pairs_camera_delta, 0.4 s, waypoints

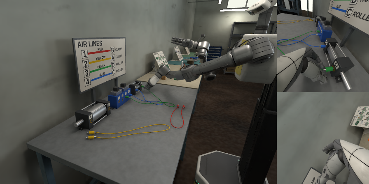R 325 -443 1315, -94 -8 -33, -28 -36 89, 104, tips 9 -10 133, 25 112 135, 7 113 135, -11 113 131. L 60 -44 1425, -55 53 64, 38 -53 76, 0, tips 18 -41 123, 19 -61 124, 7 -47 80, -11 -43 71. Base. Camera 490, 1 -94 -35

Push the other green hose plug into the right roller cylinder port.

R: position x=+0 y=+0 z=+0 index index_x=+0 index_y=+0 index_z=+0 ring ring_x=+0 ring_y=+0 ring_z=+0 | L: position x=-7 y=+0 z=+1 rotation rx=+0.0 ry=-0.1 rz=+0.0 thumb thumb_x=+1 thumb_y=-11 thumb_z=-4 index index_x=+2 index_y=+11 index_z=-6 middle middle_x=+0 middle_y=+0 middle_z=-4 ring ring_x=+0 ring_y=+0 ring_z=-3 | base forward=+0 left=+0 turn_left=+0.0
